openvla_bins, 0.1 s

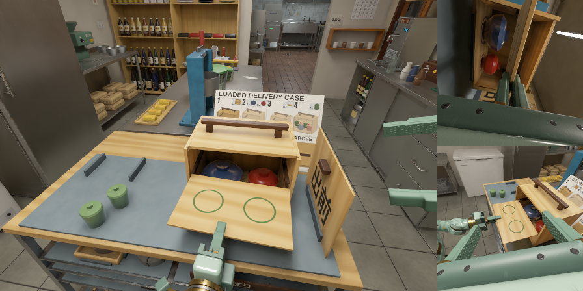R 234 18 279, -78 7 62, 41 -69 60, 110. L 6 190 480, 23 -54 81, -1 -83 -55, 6. Base. Head 9 33. Camera 1370, 0 -84 -55

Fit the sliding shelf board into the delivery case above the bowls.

128 128 128 128 128 128 255 129 127 129 129 127 128 0 128 128 128 128 128
